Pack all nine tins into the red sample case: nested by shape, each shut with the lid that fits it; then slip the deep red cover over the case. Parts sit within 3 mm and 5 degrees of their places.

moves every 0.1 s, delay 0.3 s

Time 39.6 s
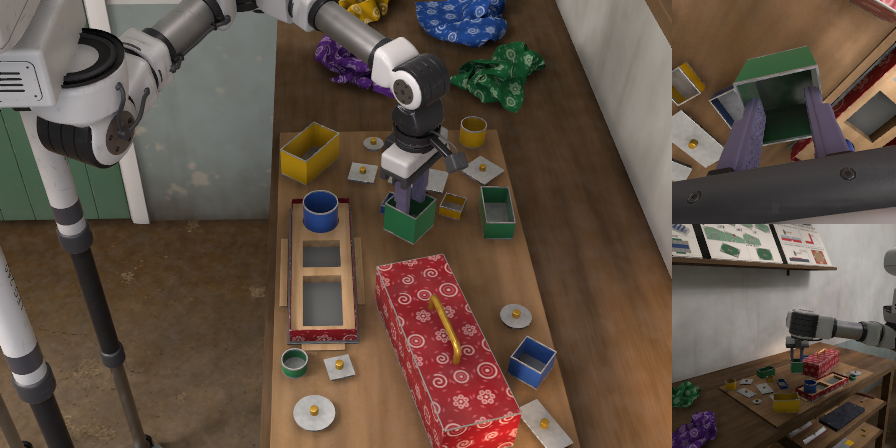C545 R527736496501600500443500418034e461669558

R454505492499474501500
R468512494499481500500
R482518497500489500500
R492518499500495501500
R498514499
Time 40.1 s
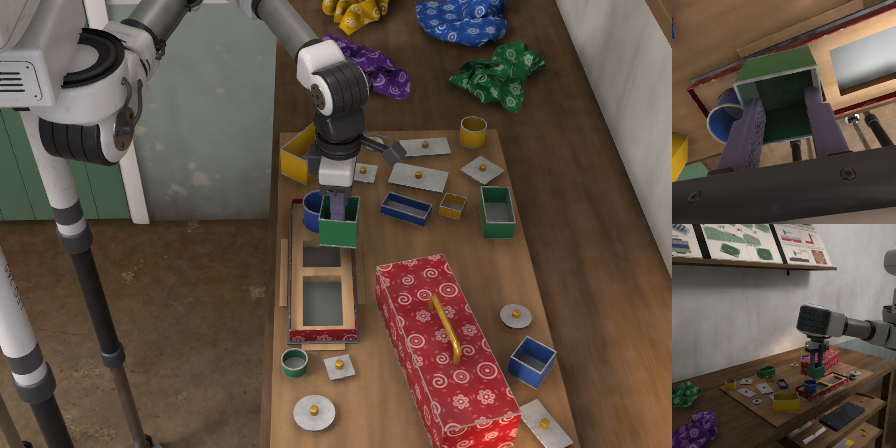C545 R500737492501600500493500400034e446664564

R500507500
R500502500
hold
hold
hold
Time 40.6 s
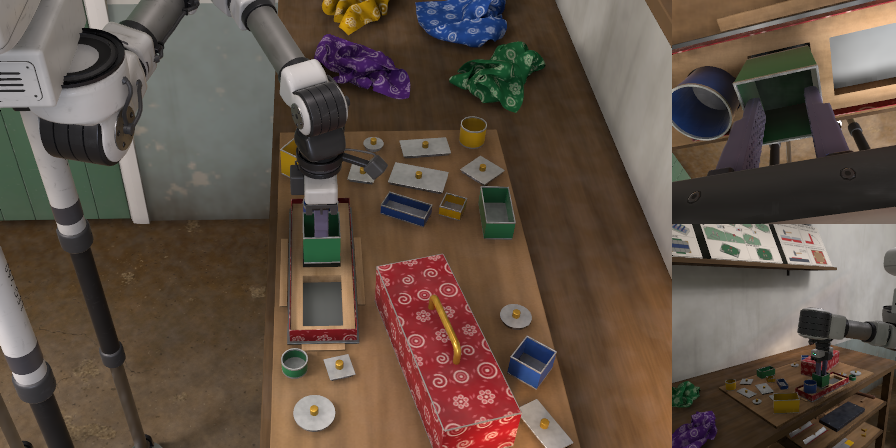C545 R495744491501600500504500400034e446666565

R500501500
R500502500
R500503499
R500504499
R500505500
R500506500
R500506500
